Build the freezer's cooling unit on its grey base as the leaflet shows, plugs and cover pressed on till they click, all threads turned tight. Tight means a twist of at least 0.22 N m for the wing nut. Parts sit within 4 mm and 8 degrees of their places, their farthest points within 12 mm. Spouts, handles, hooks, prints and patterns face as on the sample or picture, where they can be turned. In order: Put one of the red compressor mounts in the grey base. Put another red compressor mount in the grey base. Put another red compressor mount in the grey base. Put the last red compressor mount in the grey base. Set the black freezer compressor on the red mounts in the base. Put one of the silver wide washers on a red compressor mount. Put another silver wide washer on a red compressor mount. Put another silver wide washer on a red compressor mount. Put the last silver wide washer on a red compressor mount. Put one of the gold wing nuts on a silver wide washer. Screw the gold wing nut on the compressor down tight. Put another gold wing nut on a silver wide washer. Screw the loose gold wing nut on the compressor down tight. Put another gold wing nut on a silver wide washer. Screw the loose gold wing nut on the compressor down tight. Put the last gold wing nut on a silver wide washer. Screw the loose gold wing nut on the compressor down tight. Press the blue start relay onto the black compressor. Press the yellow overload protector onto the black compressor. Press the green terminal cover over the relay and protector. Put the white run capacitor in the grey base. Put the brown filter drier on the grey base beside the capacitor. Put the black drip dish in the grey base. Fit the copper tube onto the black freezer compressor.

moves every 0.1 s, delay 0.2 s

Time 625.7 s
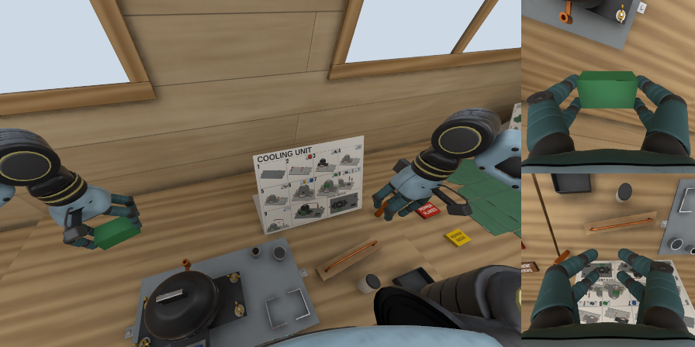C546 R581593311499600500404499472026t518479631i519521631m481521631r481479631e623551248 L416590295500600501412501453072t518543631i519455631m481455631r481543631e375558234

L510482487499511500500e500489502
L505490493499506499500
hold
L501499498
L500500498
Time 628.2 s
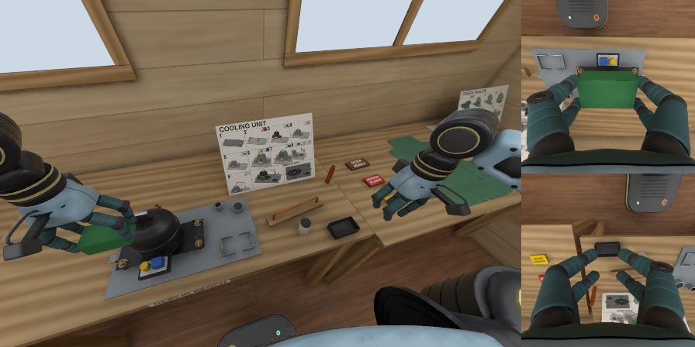C546 R581593311499600500404499472026t518479631i519521631m481521631r481479631e623551248 L421581289500600500404501472072t518543631i519455631m481455631r481543631e375553234

hold
hold
hold
hold
L499508500
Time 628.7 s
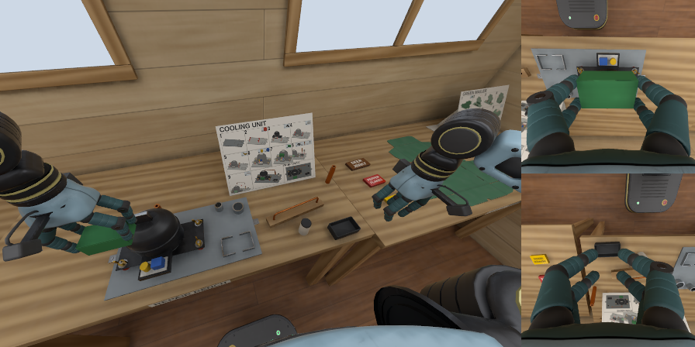C546 R581593311499600500404499472026t518479631i519521631m481521631r481479631e623551248 L421581289500600500404500473072t518543631i519455631m481455631r481543631e375553234

L500519500
L501538500
L501555501
L500567500
L499571499500500500500
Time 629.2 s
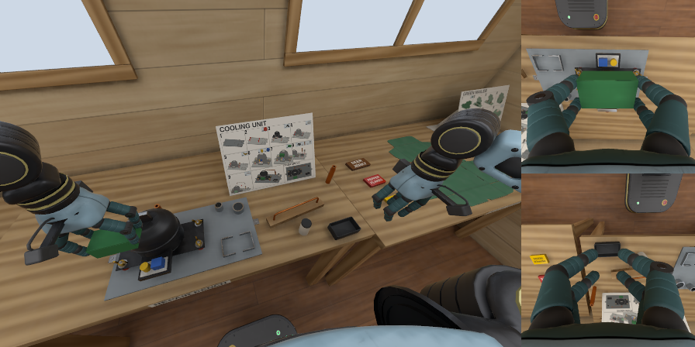C546 R581593311499600500404499472026t518479631i519521631m481521631r481479631e623551247 L421589290500600500404500473072t518543631i519455631m481455631r481543631e374555233

L499564498
L500554498
L500539498
L500526498
L500513499
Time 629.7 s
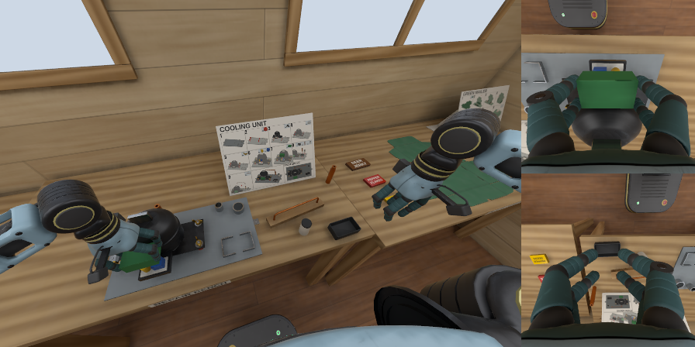C546 R581593311499600500404499472026t518479631i519521631m481521631r481479631e623551247 L421616290500600499404500473072t518543631i519455631m481455631r481543631e375563229

hold
hold
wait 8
L500500500
hold
hold
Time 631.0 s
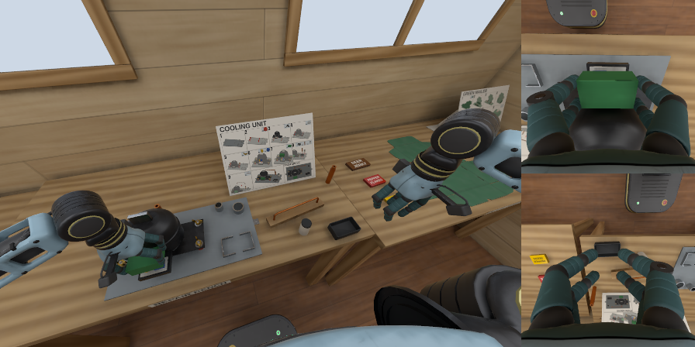C546 R581593311499600500404499472026t518479631i519521631m481521631r481479631e623551247 L421621290500600500404500473072t518543631i519455631m481455631r481543631e375565229

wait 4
L500499498
L500499497500501500500
hold
L500500498
L500501499
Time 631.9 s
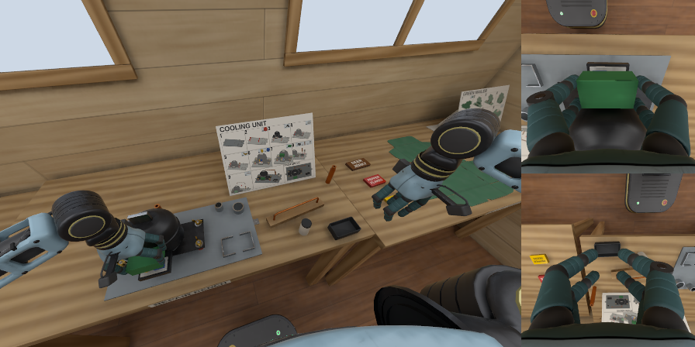C546 R581593311499600500404499472026t518479631i519521631m481521631r481479631e623551247 L421621290500600500404500473072t518543631i519455631m481455631r481543631e375565229

L500503499
L500504499
L500505499
L500505499
L500506499
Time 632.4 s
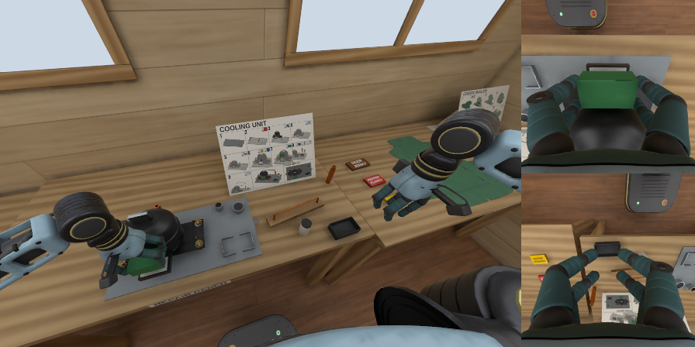C546 R581593311499600500404499472026t518479631i519521631m481521631r481479631e623551247 L421622290500600500404500473072t518543631i519455631m481455631r481543631e375565229

L500506499
L500506498
L500506498
L500507498
L500507499
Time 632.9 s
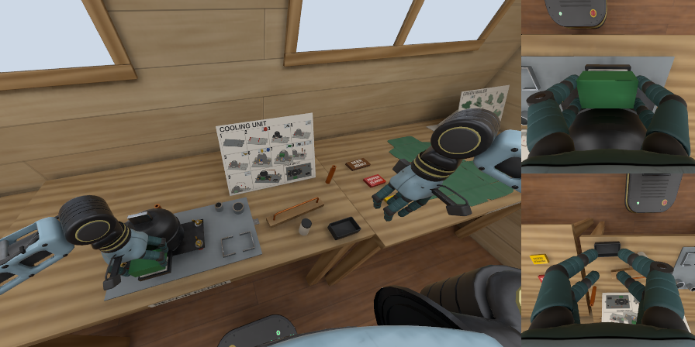C546 R581593311499600500404499472026t518479631i519521631m481521631r481479631e623551247 L421625290500600500404500473072t518543631i519455631m481455631r481543631e375566229

L500507499
L499506499
L500506499
L500505499
L500504499
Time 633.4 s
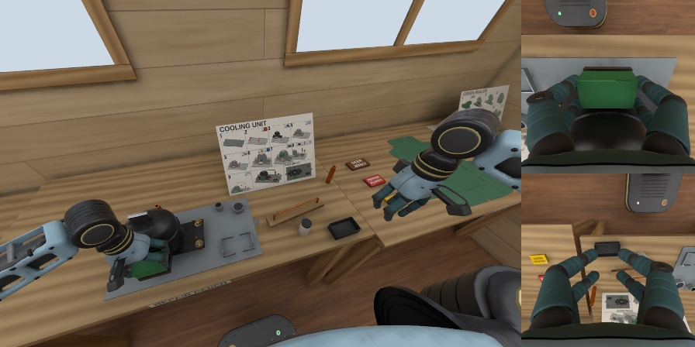C546 R581593311499600500404499472026t518479631i519521631m481521631r481479631e623551247 L421628289500600500404500473072t518543631i519455631m481455631r481543631e375567229

L500503499
hold
hold
hold
hold
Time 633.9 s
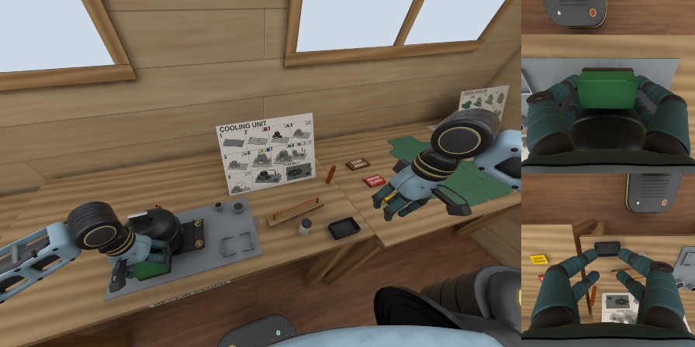C546 R581593311499600500404499472026t518479631i519521631m481521631r481479631e623551248 L421630290500600500404500473072t518543631i519455631m481455631r481543631e375567229

L500502499
L500503499
L500505499
L500507499500500500500
L499509499e500499501
L499511499
L499513499
L499500500500500500500
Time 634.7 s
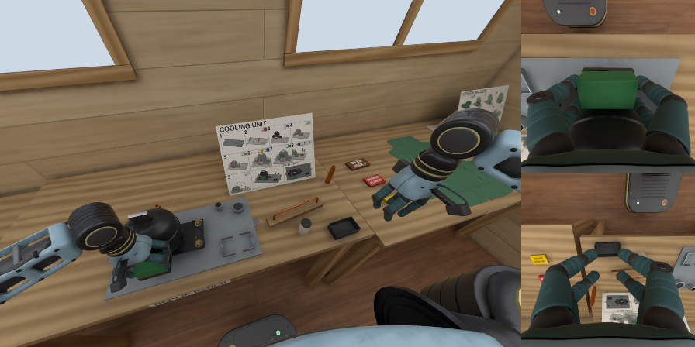C546 R581593311499600500404499472026t518479631i519521631m481521631r481479631e623551248 L421630290500600501404500473072t518543631i519456631m481456631r481543631e375567229

hold
hold
hold
hold
hold
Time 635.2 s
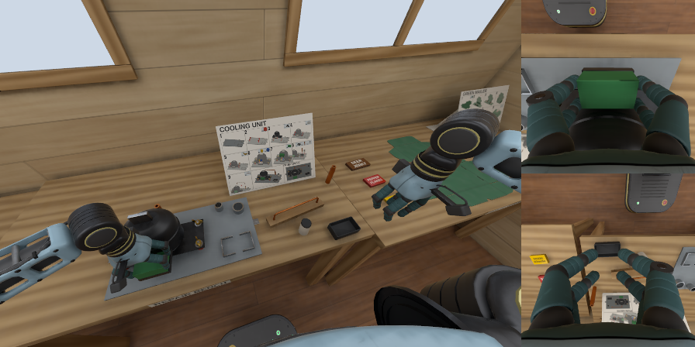C546 R581593311499600500404499472026t518479631i519521631m481521631r481479631e623551248 L421630290500600501404500473072t518543630i519456631m481456631r481544631e375567229

R493505502t500494500i500506500m500506500r500494500 Lt500484499i500524498m500524498r500476498
R484511505 L499500499t500496500i500506500m500506500r500494500
R469522510 L499499499t500502500i500499500m500499500r500502500
R456532515 L500497500t500504500i500497500m500497500r500504500
R446540519 L500490500t500507500i500494500m500494500r500507500
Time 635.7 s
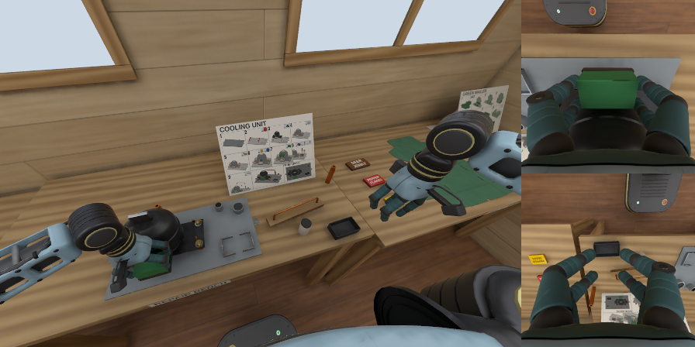C546 R578596312499600500404499472036t518474631i519526631m481525631r481474631e623550252 L421630290500600501404500473074t518544630i519454631m481454631r481544631e375567229

R440544520501500500500 L499480499t500495501i500506501m500506501r500495501
R439544520 L495462494t500484500i500522499m500522499r500479499
R441543518501501500500 L489448488t500474498i500535496m500535496r500465495
R448538516 L475445474499500500500t500495500i500505499m500505499r500496499
R456531513 L462451461t500497500i500503500m500503500r500497500
